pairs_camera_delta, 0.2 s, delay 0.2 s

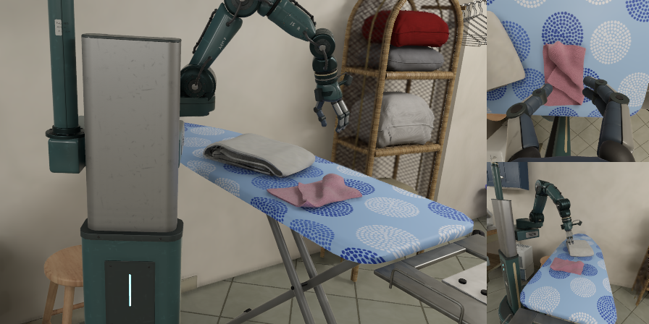R 243 -103 1353, 19 87 45, 63 24 -74, 42, tips 0 -29 122, 10 28 123, -10 28 123. Camera 1385, 6 -96 -29

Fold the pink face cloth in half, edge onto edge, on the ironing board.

position x=+0 y=-1 z=-4 rotation rx=+1.0 ry=+3.2 rz=+1.5 grip=-1 thumb thumb_x=+0 thumb_y=+0 thumb_z=+0 index index_x=+0 index_y=+0 index_z=+0 middle middle_x=+0 middle_y=+0 middle_z=+0
